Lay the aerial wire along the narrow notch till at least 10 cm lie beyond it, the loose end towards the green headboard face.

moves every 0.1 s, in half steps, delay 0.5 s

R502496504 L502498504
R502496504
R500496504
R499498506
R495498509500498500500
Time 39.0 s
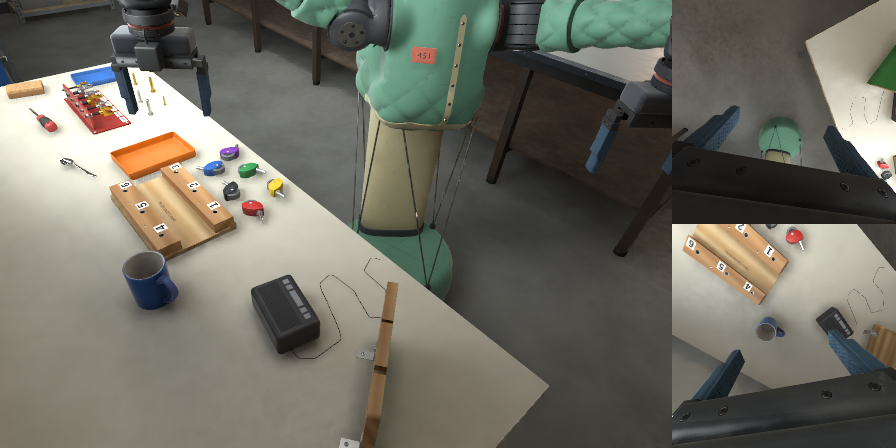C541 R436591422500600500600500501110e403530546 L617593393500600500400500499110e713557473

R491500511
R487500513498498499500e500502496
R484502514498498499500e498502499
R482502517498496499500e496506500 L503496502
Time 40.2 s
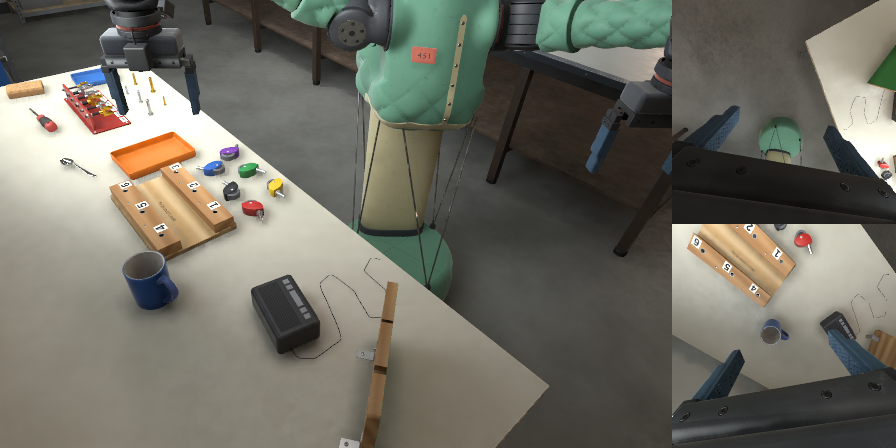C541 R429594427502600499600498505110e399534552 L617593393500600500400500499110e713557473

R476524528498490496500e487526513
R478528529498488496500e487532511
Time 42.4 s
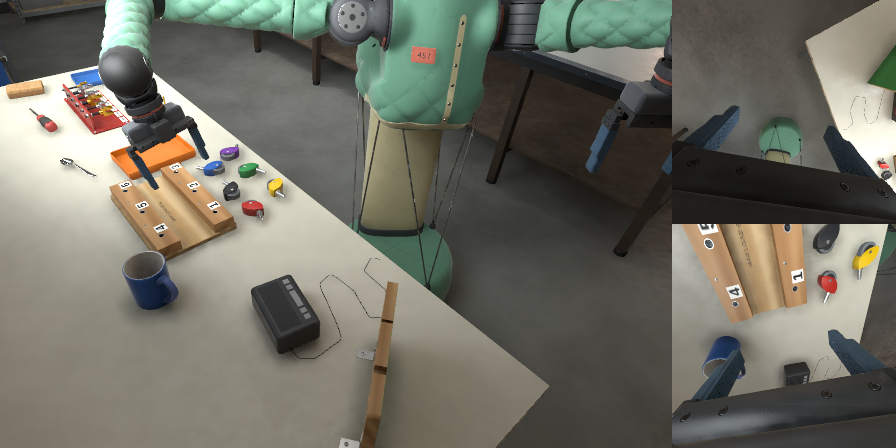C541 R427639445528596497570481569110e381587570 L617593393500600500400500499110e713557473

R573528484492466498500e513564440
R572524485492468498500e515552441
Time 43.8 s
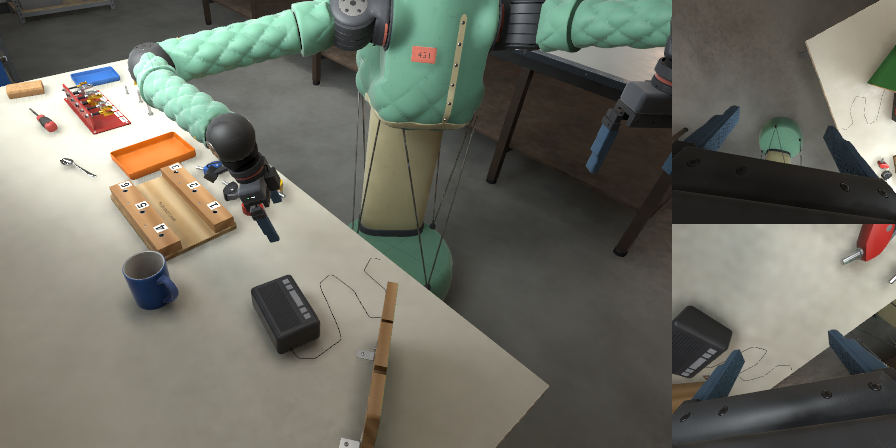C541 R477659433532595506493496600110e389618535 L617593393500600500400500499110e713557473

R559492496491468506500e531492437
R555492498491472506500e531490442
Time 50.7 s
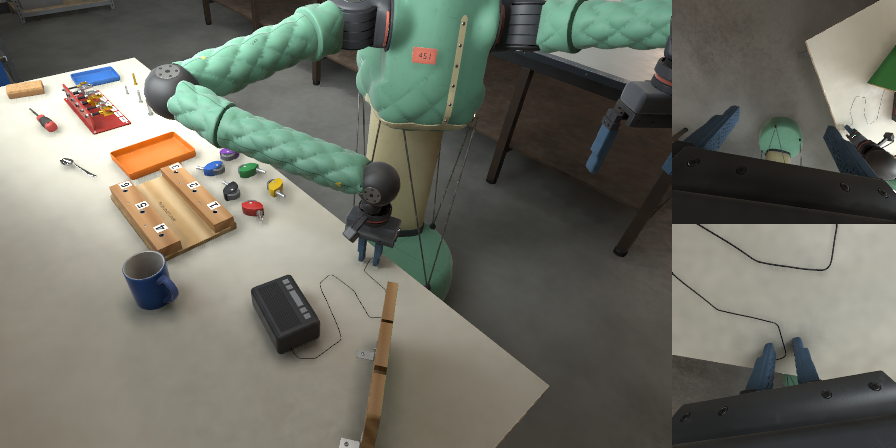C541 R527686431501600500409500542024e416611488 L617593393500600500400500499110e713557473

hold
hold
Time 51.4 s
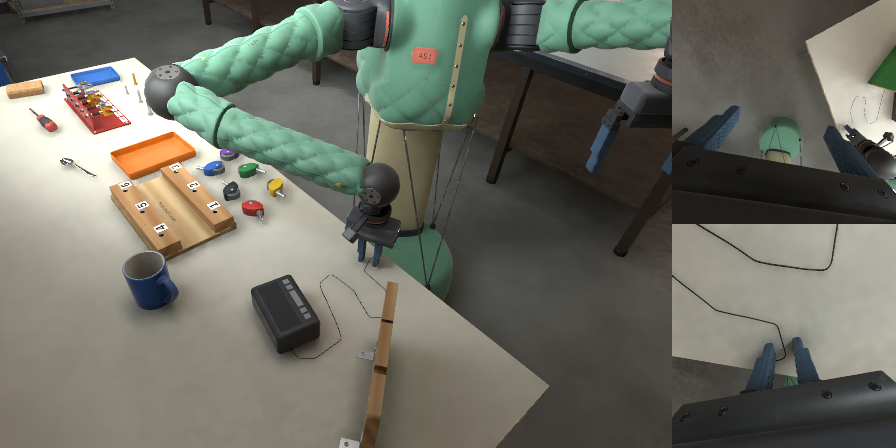C541 R527686431501600500409500542024e416611488 L617593393500600500400500499110e713557473

R502478501
R501462498
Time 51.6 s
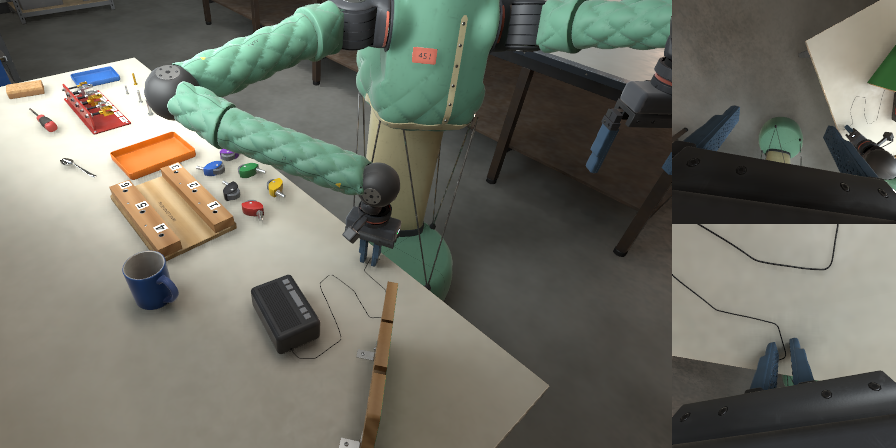C541 R527686431501600500409500542007e416611488 L617593393500600500400500499110e713557473

R499454495
R497450489
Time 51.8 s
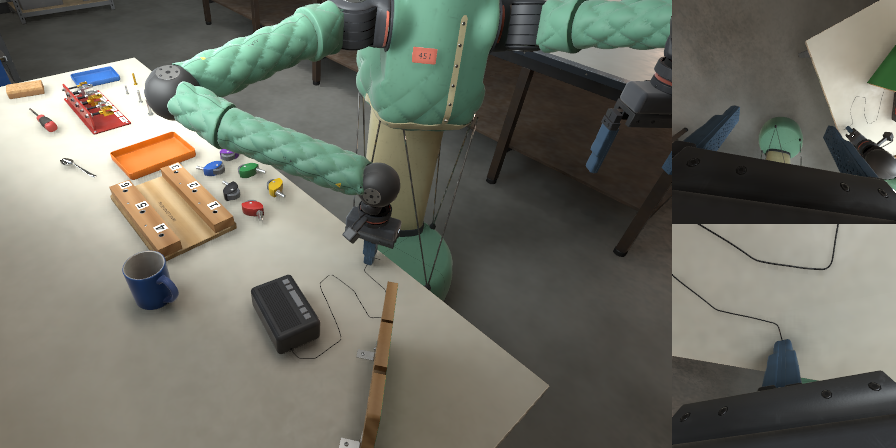C541 R527686431501600500409500542000e416611488 L617593393500600500400500499110e713557473

R498450487
R498456487
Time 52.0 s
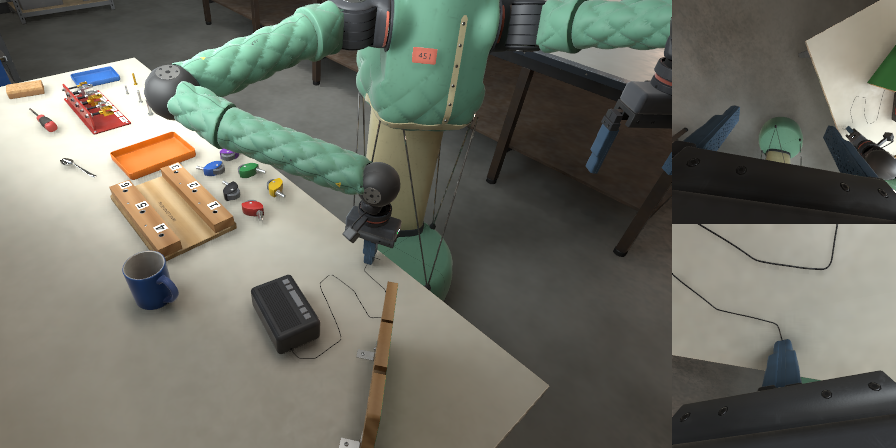C541 R527685431501600500409500542000e416611488 L617593393500600500400500499110e713557473

R500468493
R499482497
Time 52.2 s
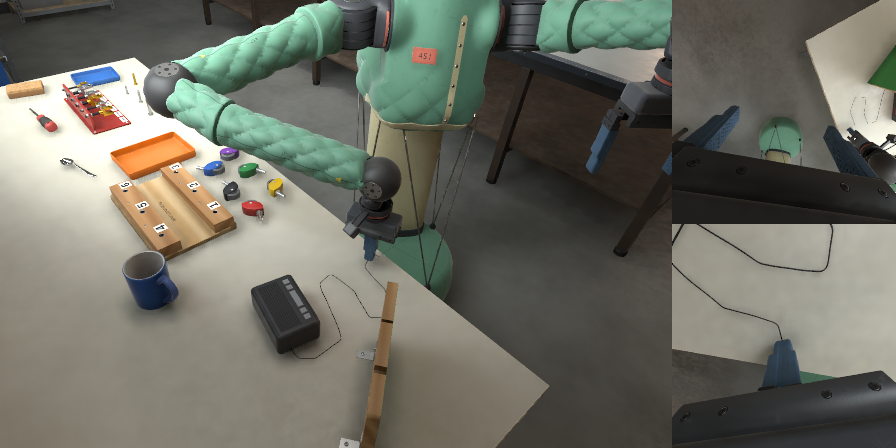C541 R527681430501600500409500541000e416609488 L617593393500600500400500499110e713557473

hold
hold
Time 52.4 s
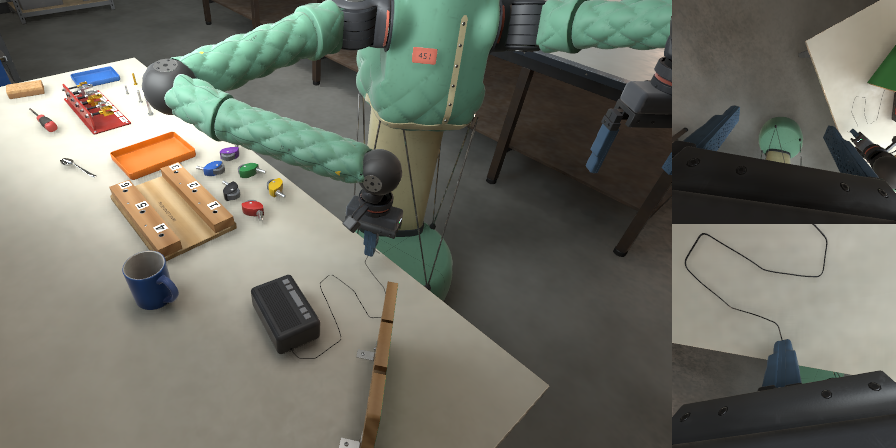C541 R527676429501600500409501542000e415608488 L617593393500600500400500499110e713557473

hold
R500486493502506501500
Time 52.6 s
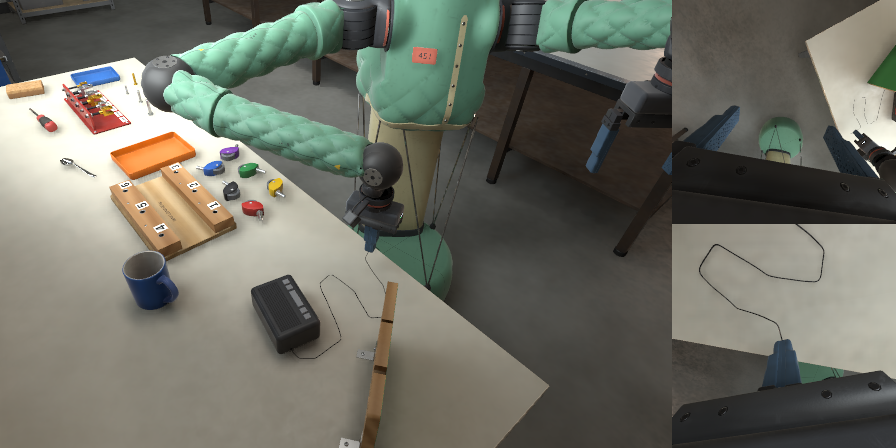C541 R527672428501600500409501542000e415606487 L617593393500600500400500499110e713557473

R499470483503514499500e510490487
R497452470507524497500e511484486
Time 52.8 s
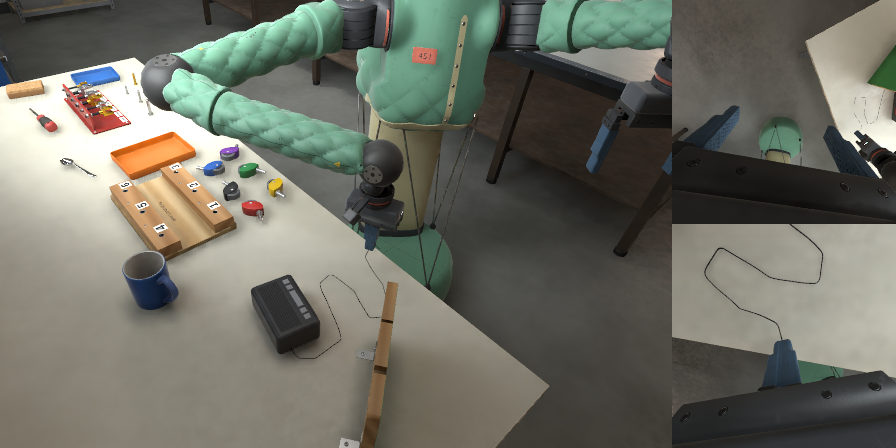C541 R526671427501600500409500541000e415605487 L617593393500600500400500499110e713557473

R493438461509530494500e515482483
R493430454509534494500e516480482
R494428452509536494500
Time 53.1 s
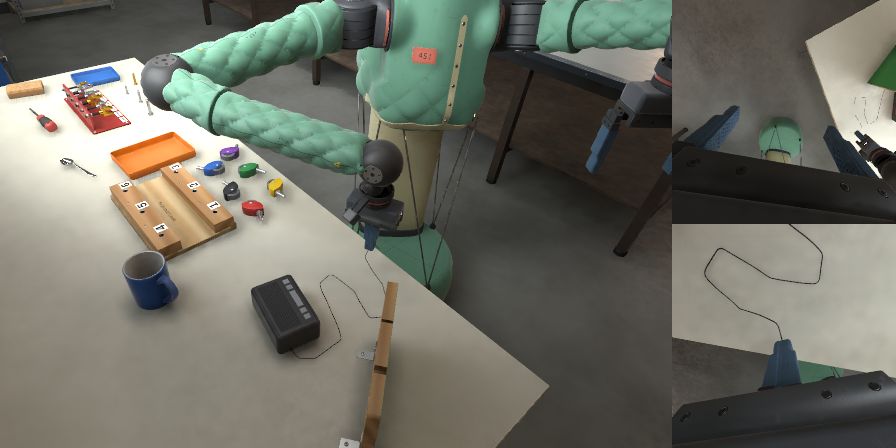C541 R526671427501600500409500542000e415605487 L617593393500600500400500499110e713557473

R494426452510538492500
R494430452510536492500
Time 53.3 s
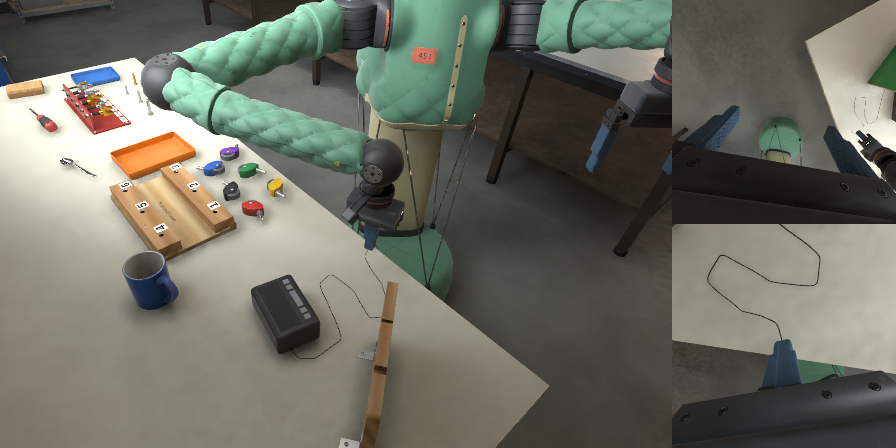C541 R526668425501600501411500546000e416604487 L617593393500600500400500499110e713557473

R495436450508536491500
R498438445505538491500
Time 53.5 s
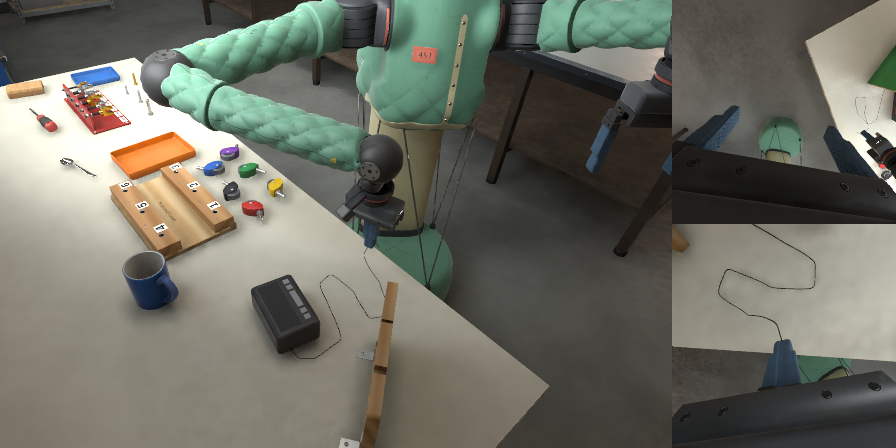C541 R525663421503600504416500555000e416601486 L617593393500600500400500499110e713557473

R499446441505538491500e523488477
R500454439505536491500e525490475
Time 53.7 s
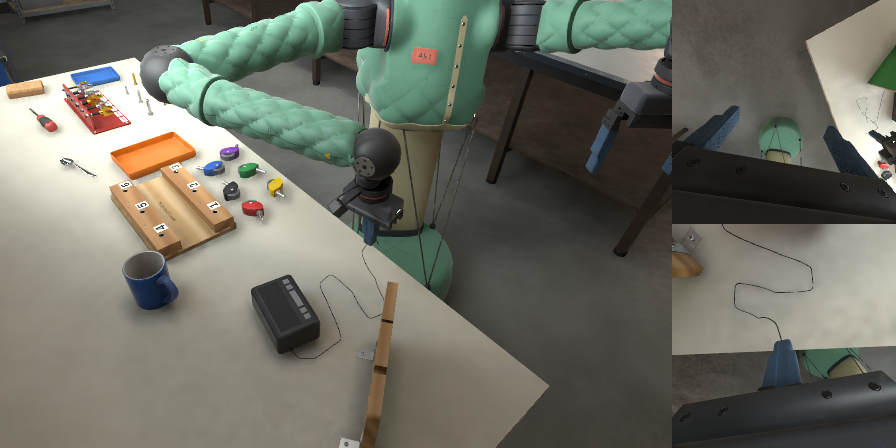C541 R524655416506600507424500565000e417599485 L617593393500600500400500499110e713557473

R501464437504534490500e528496473
R501470433502534489500e528502473
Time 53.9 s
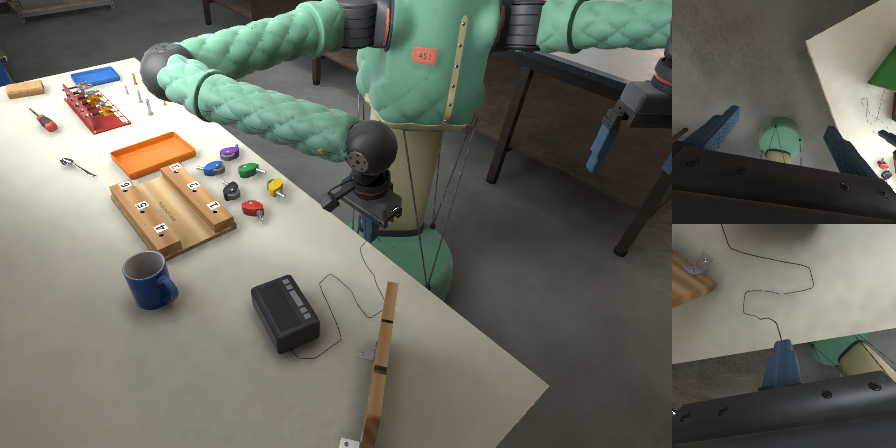C541 R524648411511599510434500575000e418597484 L617593393500600500400500499110e713557473

R503480434501534491500e533506469
R505480430501534491500e537500466
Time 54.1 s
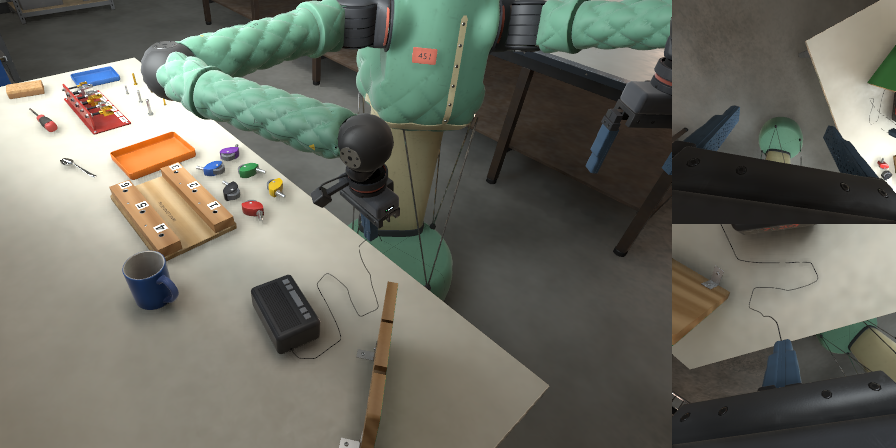C541 R523642405515598510445500583000e419596483 L617593393500600500400500499110e713557473

R506490433502532492500
R506492433500530493500
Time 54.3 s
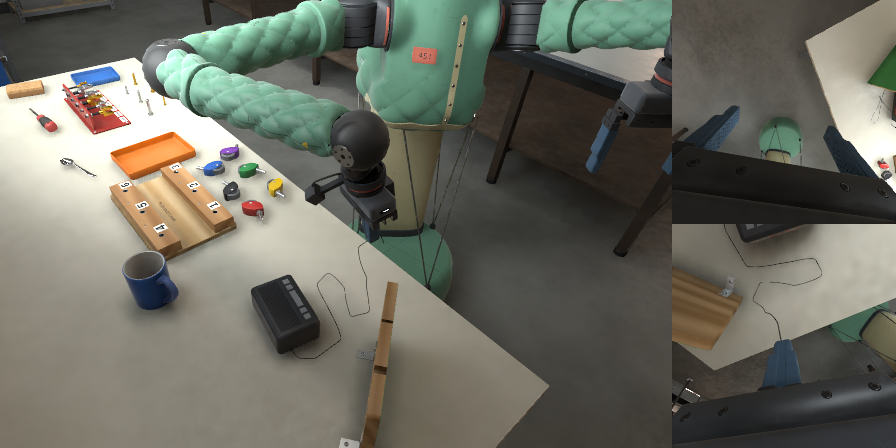C541 R523637398520598510456500590000e421594481 L617593393500600500400500499110e713557473

R506496436499528495500
R505498435499528495500
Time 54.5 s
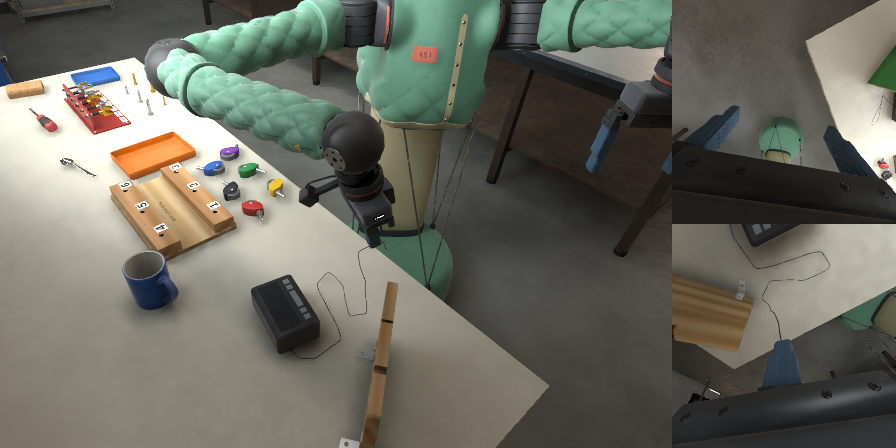C541 R523635391525597509468500595000e423594479 L617593393500600500400500499110e713557473

R507498434498528492500e542508465
R506498433498528492500e539508470
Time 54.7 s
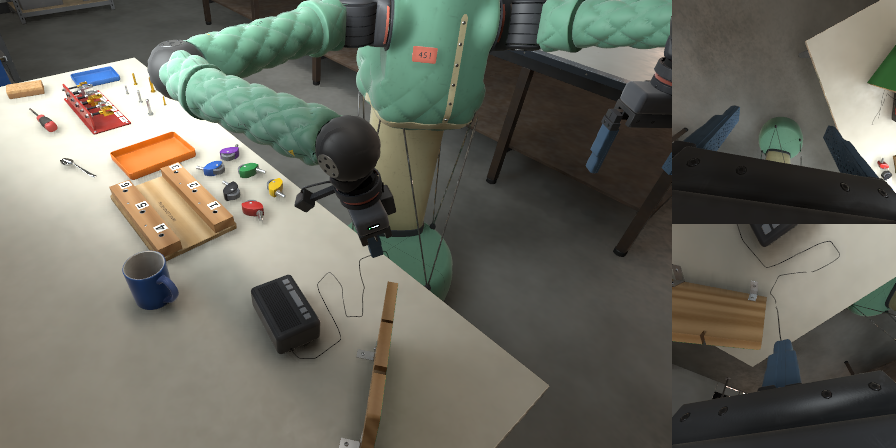C541 R523633383529596506480500598000e426593477 L617593393500600500400500499110e713557474

R506498445497524493500e540508468
R503500460498518496500e536510472
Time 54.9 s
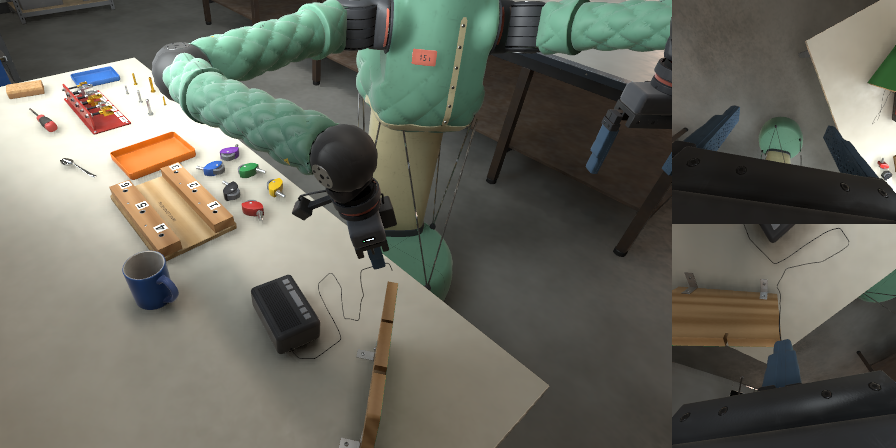C541 R524632376532595504491499600000e428593474 L617593393500600500400500499110e713557474

R503498480498510499500
hold
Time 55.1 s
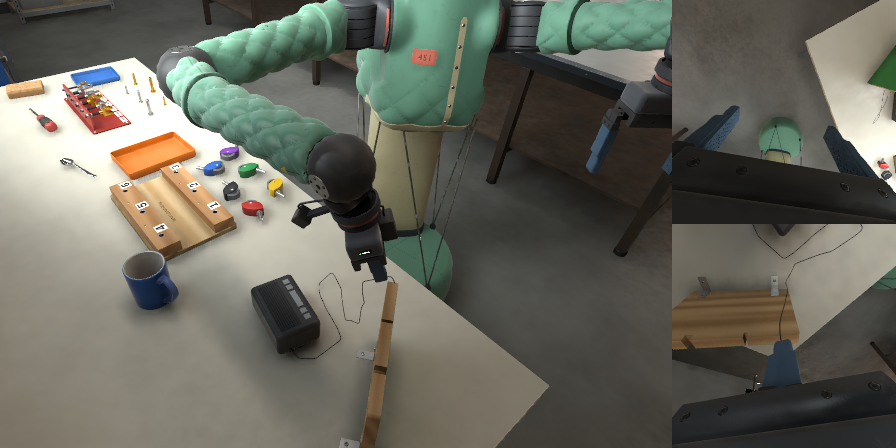C541 R524633369534594500501500600000e431594472 L617593393500600500400500499110e713557474

hold
hold
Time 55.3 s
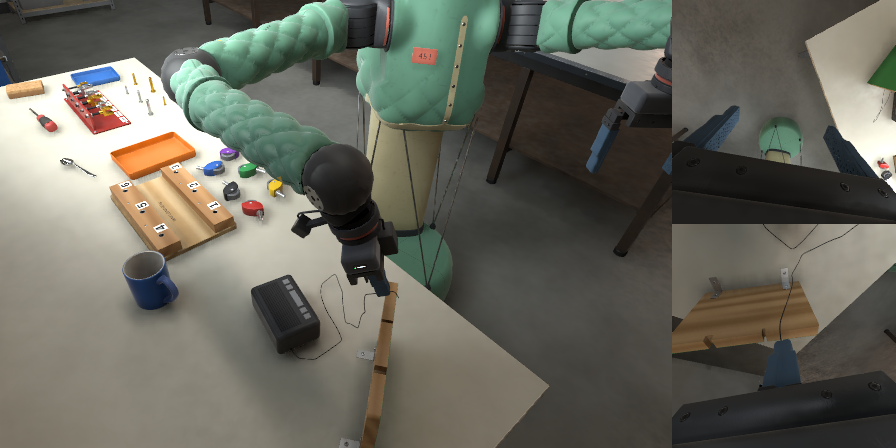C541 R524633362537593496511500599000e434594470 L617593393500600500400500499110e713557474

hold
R502498501
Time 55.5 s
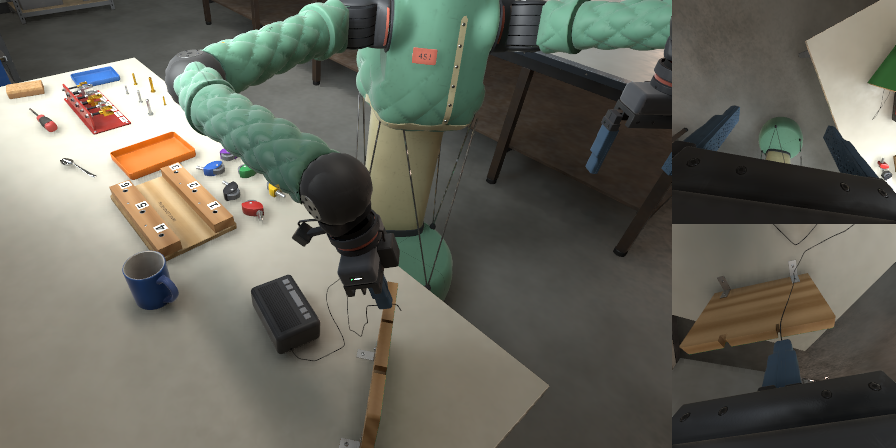C541 R525633357538592494518500598000e436595468 L617594393500600500400500499110e713557474

hold
hold
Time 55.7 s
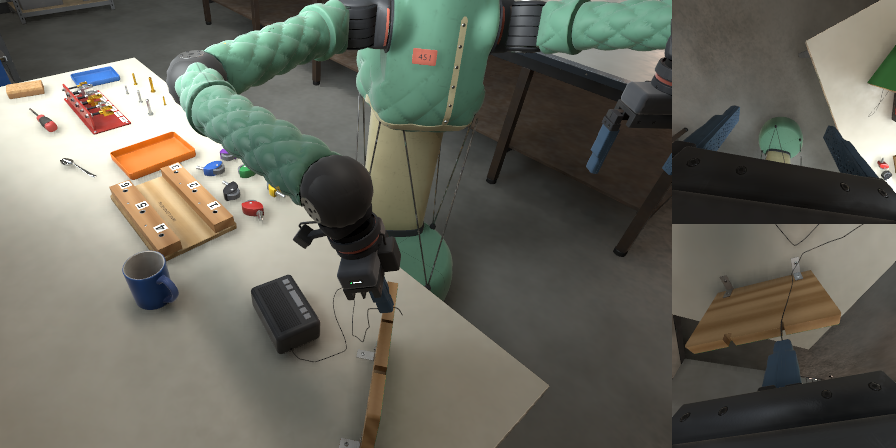C541 R525633356538592493519500598000e436594468 L617593393500600500400500499110e713557474

hold
R501506503
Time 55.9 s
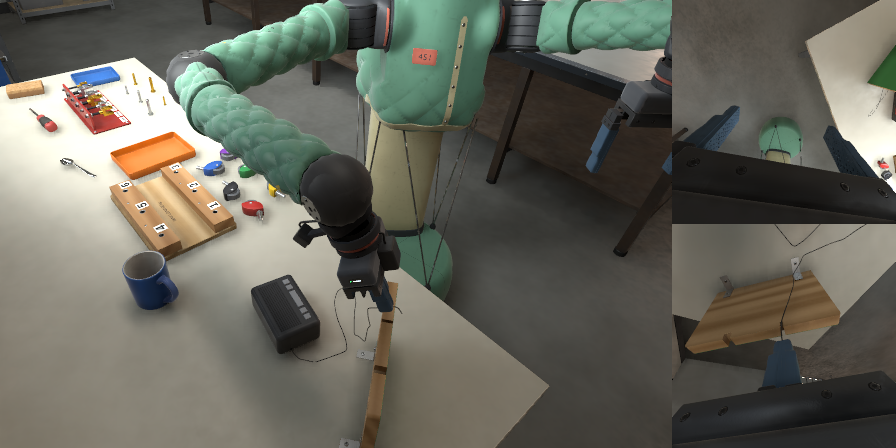C541 R525633356538592492519500598000e436594468 L617593393500600500400500499110e713557474

R501516503
R502524504501502498500
